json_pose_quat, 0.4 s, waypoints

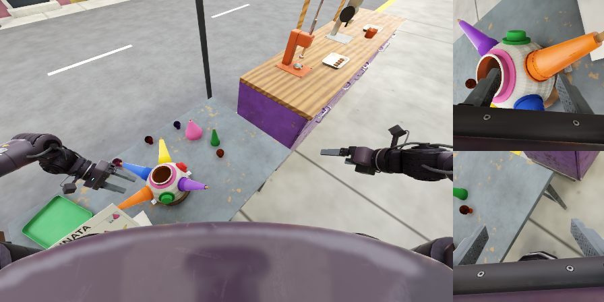R 396 -400 1090, 54 26 -80, -10 -92 -37, 110. L 331 394 984, -12 -68 -72, -34 71 -62, 74. Base. Head 0 57. Camera 121 0 1561, 54 0 -84, 0 -100 0
{"right": {"position": [0.396, -0.400, 1.090], "rotation": [0.168, -0.943, 0.102, -0.269], "gripper": 0.110}, "left": {"position": [0.331, 0.394, 0.984], "rotation": [0.116, 0.139, -0.918, 0.354], "gripper": 0.074}, "base": [0.000, 0.000, 0.000], "head": [-0.002, 1.002]}

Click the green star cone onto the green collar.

{"right": {"position": [0.398, -0.400, 1.089], "rotation": [0.167, -0.943, 0.102, -0.268]}, "left": {"position": [0.371, 0.354, 0.996], "rotation": [0.117, 0.378, -0.872, 0.287]}}
